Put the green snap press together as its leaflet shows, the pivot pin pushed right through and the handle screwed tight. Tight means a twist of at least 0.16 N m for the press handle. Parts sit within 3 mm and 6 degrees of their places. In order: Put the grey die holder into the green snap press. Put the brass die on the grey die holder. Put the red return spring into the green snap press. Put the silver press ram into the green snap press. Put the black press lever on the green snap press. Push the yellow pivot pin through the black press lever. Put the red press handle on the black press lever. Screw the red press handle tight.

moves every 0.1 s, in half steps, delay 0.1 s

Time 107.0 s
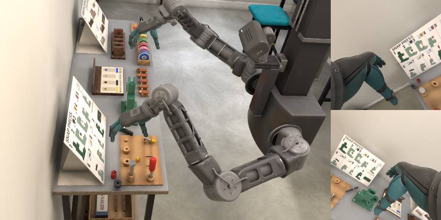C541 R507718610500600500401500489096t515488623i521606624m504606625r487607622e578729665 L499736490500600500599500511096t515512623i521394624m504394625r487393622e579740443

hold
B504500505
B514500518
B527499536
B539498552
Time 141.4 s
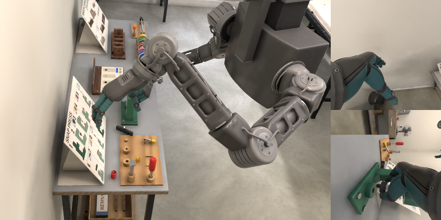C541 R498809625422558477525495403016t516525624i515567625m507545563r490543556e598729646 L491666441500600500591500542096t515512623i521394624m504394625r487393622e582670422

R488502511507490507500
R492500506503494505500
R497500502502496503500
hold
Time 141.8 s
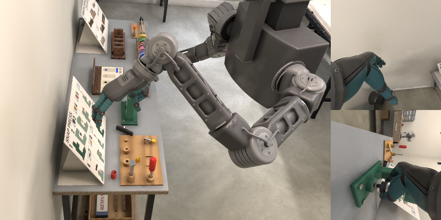C541 R496809626421555474530500405016t516525624i515567625m507545563r490543556e595729647 L491666441500600500591500542096t515512623i521394624m504394625r487393622e582670422

hold
hold
Rt500515496
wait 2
R500500500
R497504499501500497500
R496508498
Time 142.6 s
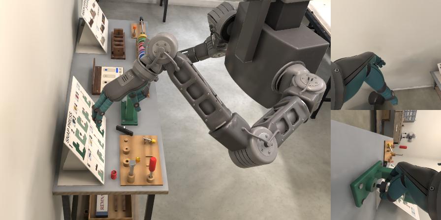C541 R496809626421555474531500405016t515525624i515567625m507545563r490543556e594729647 L491666441500600500591500542096t515512623i521394624m504394625r487393622e582670422

R496508498
R499510498502500499500
R500510500
R498510501
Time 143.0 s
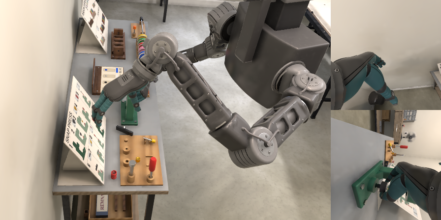C541 R495811626422557475531500405016t515525624i515567625m507545563r490543556e593730646 L491666441500600500591500542096t515512623i521394624m504394625r487393622e582670422

R498510501
R500510500
R500510500
R500510500
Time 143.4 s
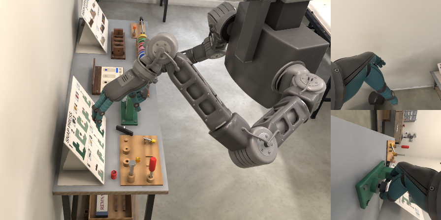C541 R495813626422557475531500405016t515525624i515567625m507545563r490543556e592730645 L491666441500600500591500542096t515512623i521394624m504394625r487393622e582670422

R500510500
hold
R501502502
hold
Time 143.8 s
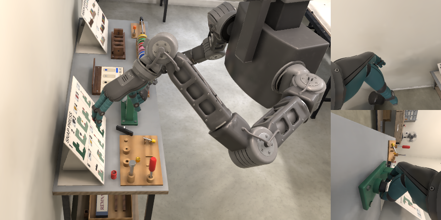C541 R495815626422557475531500405016t515525624i515567625m507545563r490543556e591731645 L491666441500600500591500542096t515512623i521394624m504394625r487393622e582670422

hold
R500500500
Rt499508498i501492498
Rt501500500i500499500
Rt500498500i500502500
Rt500496500i500504500
Rt499491500i500510500m500499503r500499502
Rt500492500m500500506r500498506
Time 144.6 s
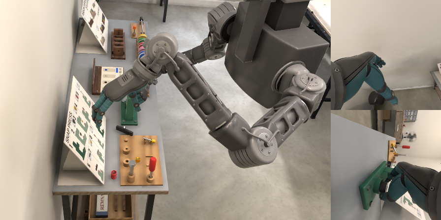C541 R495815626422557475531500405021t515522624i515570626m507545563r490543556e591731645 L491666441500600500591500542096t515512623i521394624m504394625r487393622e582670422

Rt500496500i500506500m500498507r500497507
Rm499500506r500498506
Rm499500505r500499504
Rr500500503
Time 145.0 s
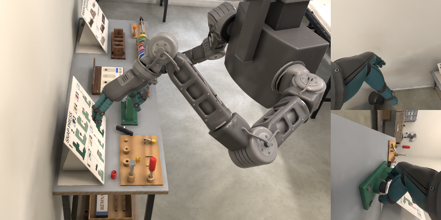C541 R495815626422557475531500405030t515516624i514578626m506543571r490540563e591731645 L491666441500600500591500542096t515512623i521394624m504394625r487393622e582670422

R503498501m500500502
R509492503i500499500m500500501
R522484504499502498500
R532476504498504497500m500500501
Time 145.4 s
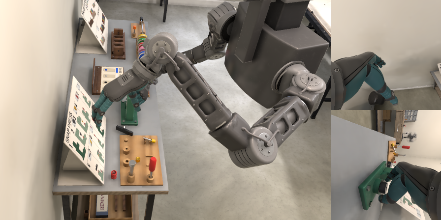C541 R497814626422557475531500405030t515516624i515578626m506543574r490540566e594730646 L491666440500600500591500542096t515512623i521394624m504394625r487393622e582670422

R537472497492508491500t500502500i501497499
R532472483485514486500t500507500i501492499m500500499r500500499
R528474471481518479500t500501500i500498500m501500500r500500501
R527474465480522478500t500507499i500494499m500500499r500500499
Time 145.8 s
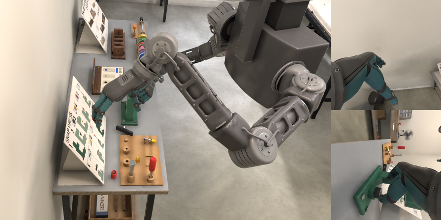C541 R504809625424561477523491403024t515519624i516573625m506543574r490540565e603726647 L491666441500600500591500542096t515512623i521394624m504394625r487393622e582670422

R523476462477522477500t500499500i500501500m500500501r500500501
R519482457477522477500t500505499i500495499m499500500r500500499
R514486454477522477500t500498501i500502501m500500501r500500501
R513492452478522476500t500505500i500496500m500500499r500500499e524500486
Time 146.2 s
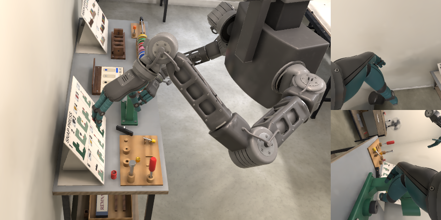C541 R508804616432570478504473404020t515522624i515571625m506543574r490540565e610724646 L491666441500600500591500542096t515512623i521394624m504394625r487393622e582670422

R510494452478522476500t500498501i500502501m500500501r500500501
R506496449478524476500
R506498449478524476500
R506498449478522476500
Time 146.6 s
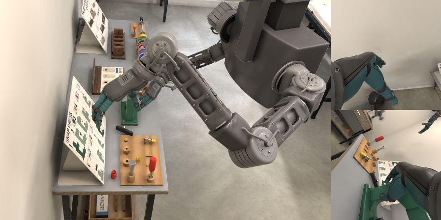C541 R510803607440577477485461409020t515522624i515572625m506543574r490540566e613724644 L491666441500600500591500542096t515512623i521394624m504394625r487393622e582670422

R508498448477522477500
R506496449478522479500
R507498451480522478500
R507498451478522476500
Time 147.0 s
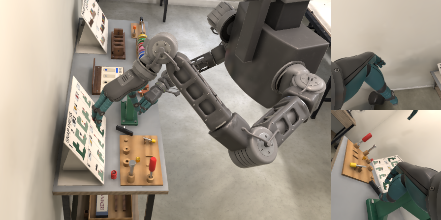C541 R512803595451583473460451422022t515521625i516573626m506543574r490540566e615724643 L491666440500600500591500542096t515512623i521394624m504394625r487393622e582670422

R507498451478524476500
R507500451478524476500
R505500451478522476500
R503502452478522476500
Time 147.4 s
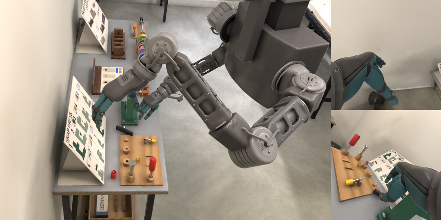C541 R514803586460586468442449437022t515521625i516573626m506543574r490540566e615724642 L491666440500600500591500542096t515512623i521394624m504394625r487393622e582670422

R500502451478522476500
R500506451478522476500
R499508452480524478500
R499510452480524478500
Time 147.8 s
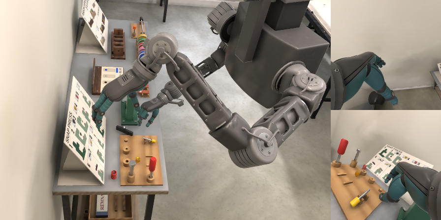C541 R515804574470586459422454458022t515521625i516573626m506543574r490540566e612727641 L491666441500600500591500542096t515512623i521394624m504394625r487393622e582670422

R497512451478522476500
R494514453478522476500
R493514454478522476500
R496514452478524476500
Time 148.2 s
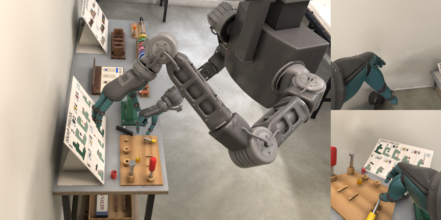C541 R514807564477584451409463479022t515521625i516573626m506543574r490540566e609731638 L491666441500600500591500542096t515512623i521394624m504394625r487393622e582670422

R494514453478524476500
R494514453478522476500
R494514453480522478500
R495514455480522478500e492522467
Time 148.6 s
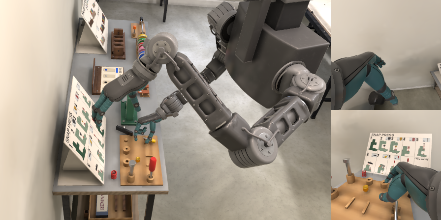C541 R513809553483579441402478500022t515521625i516573626m506543574r490540566e606736631 L491666441500600500591500542096t515512623i521394624m504394625r487393622e582670422

R498514455481520479500e493520469
R495510465483518483500
R497508471487516485500
R498506477489512488500
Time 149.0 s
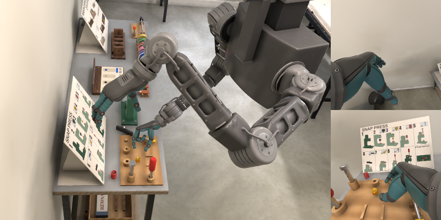C541 R512811545484573434401492514022t515521625i516573626m506543574r490540566e606739626 L491666441500600500591500542096t515512623i521394624m504394625r487393622e581670422

R500504486494506492500
R498504494498502497500
R499502498499502498500
hold
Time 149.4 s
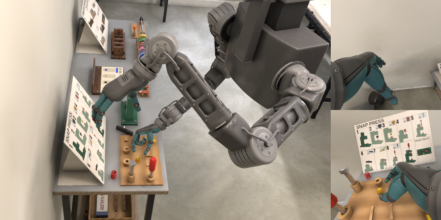C541 R512813541485570431402499520022t515521625i516573626m506543574r490540566e605740623 L491666441500600500591500542096t515512623i521394624m504394625r487393622e581670422

hold
hold
hold
hold
R498506494
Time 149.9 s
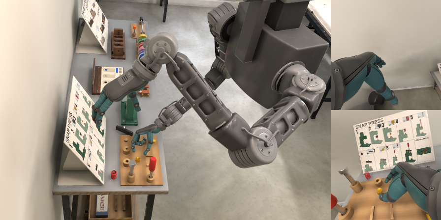C541 R512812541485570431402499521022t515521625i516573626m506543574r490540566e605740623 L491666441500600500591500542096t515512623i521394624m504394625r487393622e581670422

R496514488501500502500
R496518481
R498520480
R497518482
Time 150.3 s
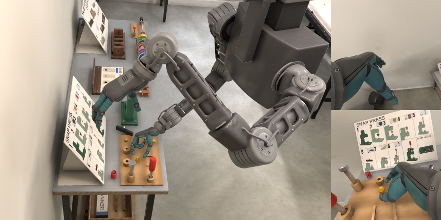C541 R512816538484570431402499521022t515521625i516573626m506543574r490540566e605742617 L491666440500600500591500542096t515512623i521394624m504394625r487393622e581670422

R497516485t500506500i500494500
R498512490
R498508494t500506500
R498504497t500505500i500494500
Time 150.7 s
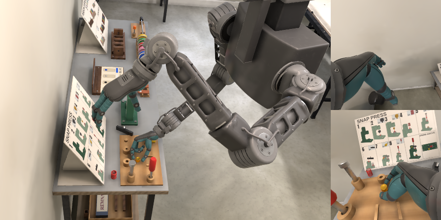C541 R511819535484570431402499521014t515526625i516568626m506543574r490540566e605743613 L491666441500600500591500542096t515512623i521394624m504394625r487393622e581670422

Rt500505500i500494500
Rt500505500i500494500
Rt500505500i500493500
Rt500503499i500495499
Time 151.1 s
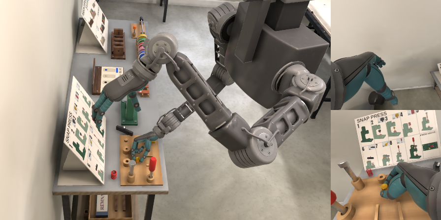C541 R511819535484571431402499521008t515530625i516563626m506543575r490540566e605743613 L491666441500600500591500542096t515512623i521394624m504394625r487393622e581670422

Rt500508497i501491497m500500498r500500498
Rt501513496i502487495m500500497r500500497
Rt501514495
Rt502515496i502487496m500500497r500500497
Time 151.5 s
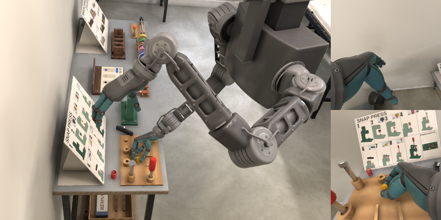C541 R511819535484571431402499521007t515530624i516560625m506543572r490540564e605743613 L491666441500600500591500542096t515512623i521394624m504394625r487393622e581670422

Rm500500497r500500497
R500498500m500500497
R500492500m500500497r500500497
R500484500
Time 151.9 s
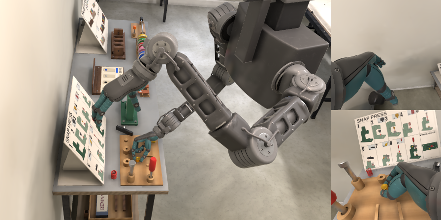C541 R511818535484571431402499521007t515531624i515561626m506544569r490540561e605743613 L491666440500600500591500542096t515512623i521394624m504394625r487393622e581670422

R501470502m500500497r500501497
R503458508
R512458531m500500497r500501498
R523464557
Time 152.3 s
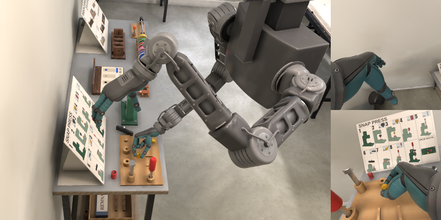C541 R512811538484571431402499521007t515531624i515561626m506544566r490541558e606741620 L491666440500600500591500542096t515512623i521394624m504394625r487393622e581670422

R533470582m500500497r500501498
R534476595
R529480602
R521482604m500501499r500501500
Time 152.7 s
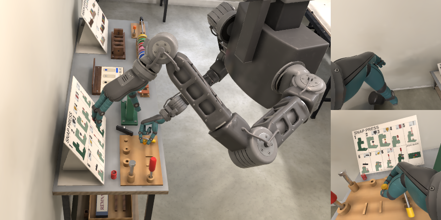C541 R519805557484571431402499521007t515531624i515561626m506544563r490542556e613731635 L491666441500600500591500542096t515512623i521394624m504394625r487393622e581670422

R512486606
R504490607
R494494607
R487496608
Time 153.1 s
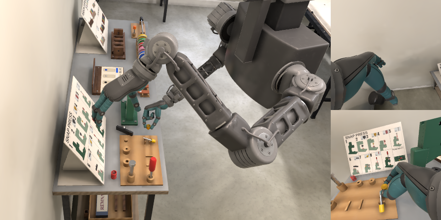C541 R520803579484571431402499521007t515531624i515561626m506545563r490543556e614720648 L491666441500600500591500542096t515512623i521394624m504394625r487393622e581670422

R486496610
R487496611
R487498611502500499500e485460537
R486498610e483466531
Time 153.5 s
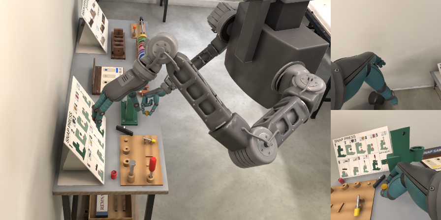C541 R517802603485571431402499521007t515531624i515561626m506545563r490543556e611711658 L491666441500600500591500542096t515512623i521394624m504394625r487393622e581670422

R486498610e483468529
R486498610e481474525
R485498605e480478521
R479498592e474486518
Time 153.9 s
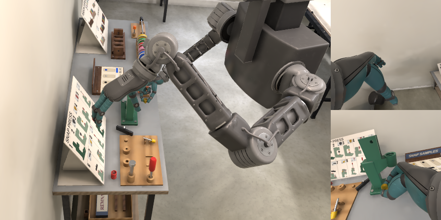C541 R514802626485571431402499521007t515531624i515561626m506545563r490543556e607705663 L491666441500600500591500542096t515512623i521394624m504394625r487393622e581670422

R467502564e466494514
R454504532e457508508
R439508493499500498500e449518504
R432512469e446524499
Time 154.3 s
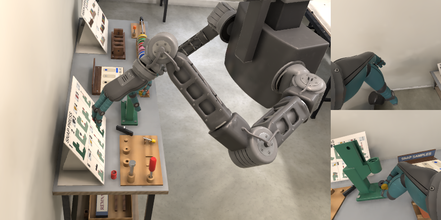C541 R505803634485571431402500521007t515531624i515561626m506545563r490543556e598706665 L491666441500600500591500542096t515512623i521394624m504394625r487393622e581670422

R438510463e452522497
R455508470e461516496
R475506481
R487502492
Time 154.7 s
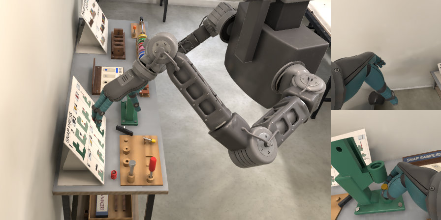C541 R495805627485571431402500521007t515531624i515561626m506545563r490543556e590710664 L491666441500600500591500542096t515512623i521394624m504394625r487393622e581670422

hold
hold
R500500500
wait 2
R500502500501500502500
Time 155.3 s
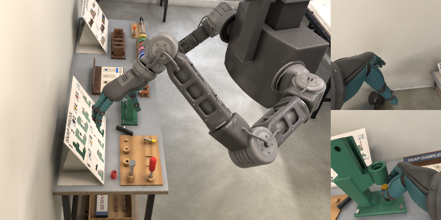C541 R495805627485571431402500521007t515531624i515561626m506545563r490543556e589710664 L491666441500600500591500542096t515512623i521394624m504394625r487393622e582670422

R502506499502500503500
R503508501502500506500
R503510501502500506500
R501510502501500504500
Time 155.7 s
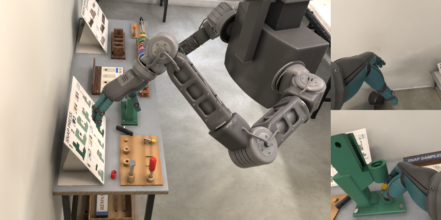C541 R495807627483571432402496521007t515531624i515561626m506545563r490543556e591713662 L491666441500600500591500542096t515512623i521394624m504394625r487393622e581670422

R501510502501500504500
R501510502
R502510499
R500510500
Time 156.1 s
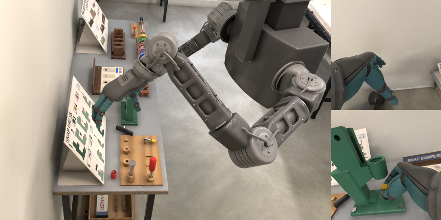C541 R495809627482571432402494520007t515531624i515561626m506545563r490543556e592716660 L491666441500600500591500542096t515512623i521394624m504394625r487393622e581670422

R498510501
R498510501
R500510500
R501508502
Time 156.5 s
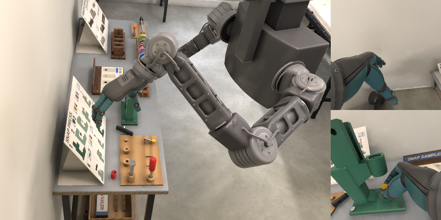C541 R495811627482571432402494521007t515531624i515561626m506545563r490543556e591717659 L491666441500600500591500542096t515512623i521394624m504394625r487393622e581670422

hold
Rt500513496i502486495
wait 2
Rt499507498i501493498
Rt500501500i500500501
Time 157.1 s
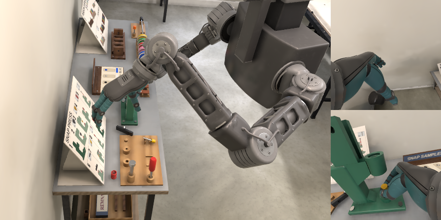C541 R495811627482571432402494520007t517531624i515561626m506545563r490543556e591717659 L491666441500600500591500542096t515512623i521394624m504394625r487393622e582670422

Rt500498500i500502500
Rt500495500i500504500
Rt499490500i500509499m500500502r500499502
Rt498489500i500509499m500497504r500499505
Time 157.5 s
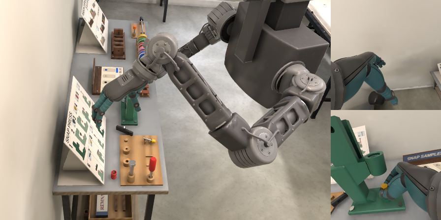C541 R495811627482571432402494521011t517529624i515565626m506545563r490543556e591717659 L491666441500600500591500542096t515512623i521394624m504394625r487393622e582670422

Rt498491500i500505499m500499507r500499505
Rt499499500i500501500m500500506r500499506
R499496503t500503500i500499500m500500506r500499505
R501490509t500504500m500500505r500499504
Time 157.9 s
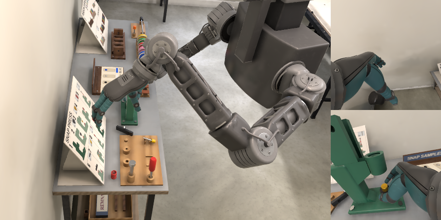C541 R495811627482571432402494521023t515520624i515572625m506544570r490541563e591717659 L491666441500600500591500542096t515512623i521394624m504394625r487393622e581670422

R509482516m500500502
R520474522503496501500m500501502
R545476520506490501500t500496500i500503500
R573484508507484503500
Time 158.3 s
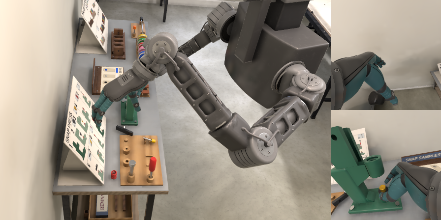C541 R498807631483572433402494519020t516523624i515571625m506543573r490541565e595712662 L491666441500600500591500542096t515512623i521394624m504394625r487393622e582670422

R594494491507480503500r500500501
R597496479509476503500
R580496464509474503500
R558498447509474503500
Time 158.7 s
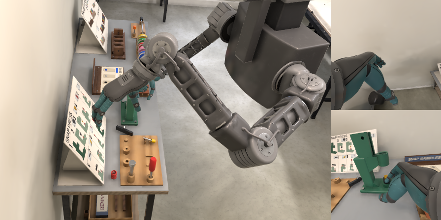C541 R517805629491576436400491503025t515519624i515574625m506544574r490541566e605705664 L491666441500600500591500542096t515512623i521394624m504394625r487393622e582670422

R535502424509474503500e506494501
R513502406511474502500
R495502391511474502500
R487502387511474505500
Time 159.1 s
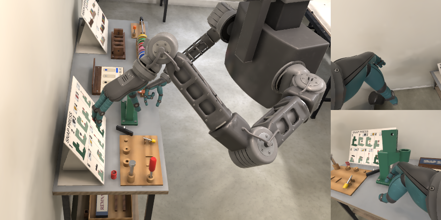C541 R524806612501581441402490484025t515519624i515574625m506544574r490541566e601705665 L491666440500600500591500542096t515512623i521394624m504394625r487393622e582670422

R488502384511476505500
R490502383511476502500
R486502385511474502500
R486502388509474503500
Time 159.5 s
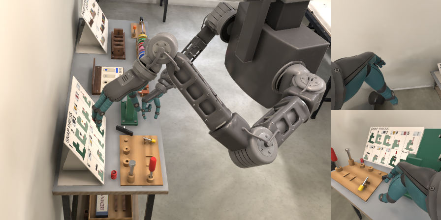C541 R521807588509585449407489465025t515519624i515574625m506544574r490541566e584708666 L491666441500600500591500542096t515512623i521394624m504394625r487393622e582670422

R483502395509476503500
R481502409509480503500
R477502418509480503500e393506469
R475504422508480502500e404510460
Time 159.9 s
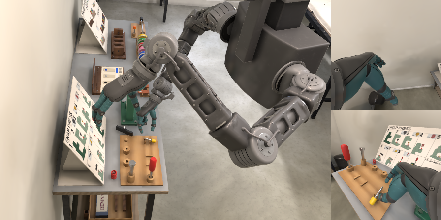C541 R518807567514589456414489450025t515519624i515574625m506544574r490541566e560710661 L491666441500600500591500542096t515512623i521394624m504394625r487393622e581670422

R471504423508482502500e410510455
R466504423508482502500e416510449
R461504422509480503500e417510440
R453504421509478503500e418506430
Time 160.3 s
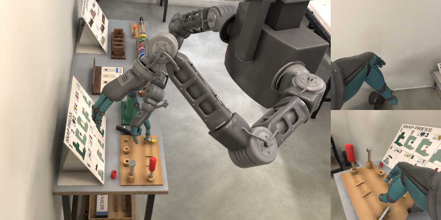C541 R512809551519592465422492438025t515519624i515574625m506544574r490541566e542713650 L491666441500600500591500542096t515512623i521394624m504394625r487393622e581670422

R442504413509478503500e411500418
R435504409509476503500e408494403
R431504411509476503500e410486395
R435504416509478503500e415474388
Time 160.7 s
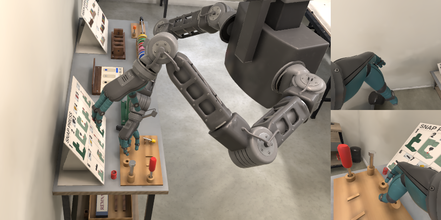C541 R500810533522594475434495425025t515519624i515574625m506544574r490541566e524712631 L491666441500600500591500542096t515512623i521394624m504394625r487393622e581670422

R445504431509482503500e432470399
R461500451507488503500
R476502468504492499500
R481502472503492501500e467466435
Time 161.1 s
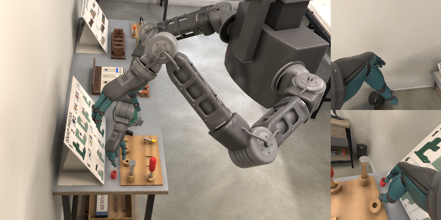C541 R490811521522596482443498418025t515519624i515574625m506544574r490541566e514707616 L491666440500600500591500542096t515512623i521394624m504394625r487393622e581670422

R472500471504492502500e478480444
R474502469504492502500e499508464
R478504476503494501500
R489502484503496501500
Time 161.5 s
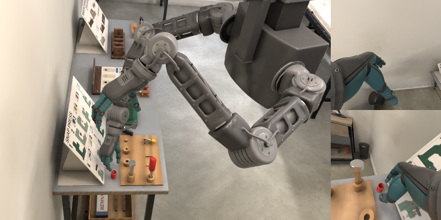C541 R485811515523596486449500414025t515519624i515574625m506544574r490541566e511705604 L491666441500600500591500542096t515512623i521394624m504394625r487393622e581670422

R495502493
hold
hold
R500500500
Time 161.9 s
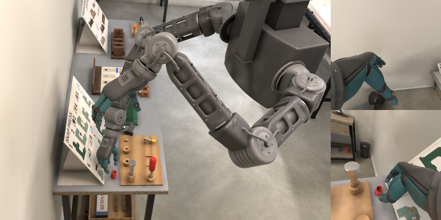C541 R484812513523597488450501414025t515519624i515574625m506544574r490541566e511706603 L491666441500600500591500542096t515512623i521394624m504394625r487393622e582670422

hold
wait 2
R503508498498498501500
R507516495
R509522496499498498500
